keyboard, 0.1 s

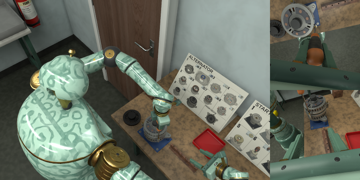R 259 1060 412, -58 48 66, 75 1 66, 60. L 90 1004 553, -1 100 2, 24 2 -97, 29. Base. Camera 1283, -2 80 60, 100 3 0

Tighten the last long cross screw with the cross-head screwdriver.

L> e12 x29
